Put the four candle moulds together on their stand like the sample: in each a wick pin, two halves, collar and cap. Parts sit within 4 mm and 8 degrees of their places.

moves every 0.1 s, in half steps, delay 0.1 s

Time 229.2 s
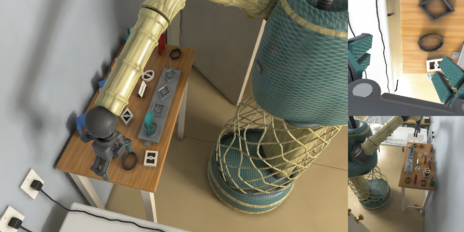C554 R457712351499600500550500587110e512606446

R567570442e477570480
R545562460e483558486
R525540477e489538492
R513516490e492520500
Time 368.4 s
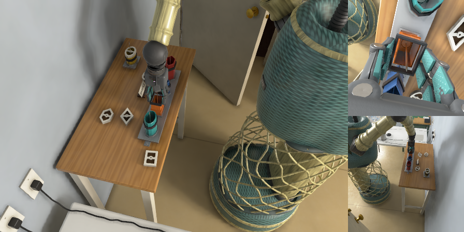C554 R488720432500600500402500521049e527577508

R500518500e489512500
R500524500
R500528500
R501526499
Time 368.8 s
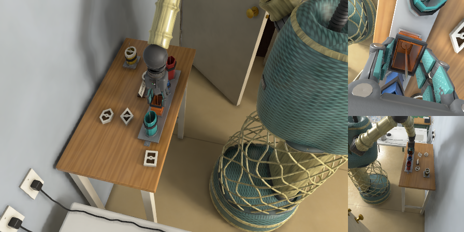C554 R487724432500600500402500521049e525580507

R501520499
R500514500
hold
hold
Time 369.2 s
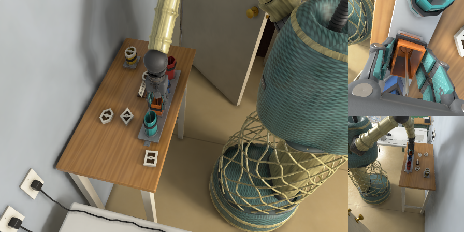C554 R488729432500600500402500521049e523582504

hold
R500500500500500500513
hold
hold
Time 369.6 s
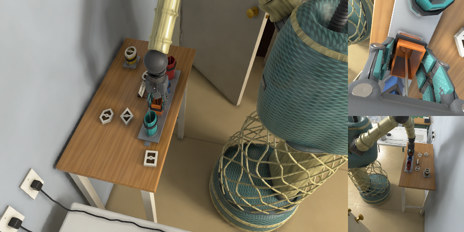C554 R487729432500600500402500521055e522582504

hold
hold
hold
R501488499
R501472499
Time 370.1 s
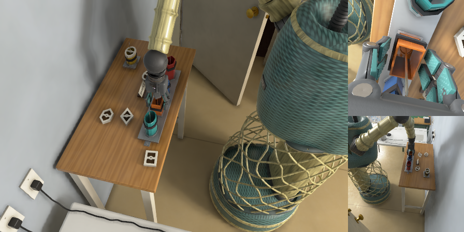C554 R487729432500600500402500521062e522582504

R500448500
R500430500e531474534
R501418499e535474538
R500420500
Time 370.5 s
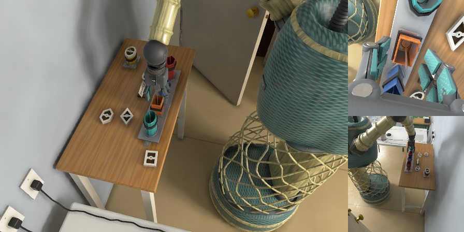C554 R487717432500600500402500521062e527577509

R493440499
R482464496
R459484493500502500500
R438496491500502500510
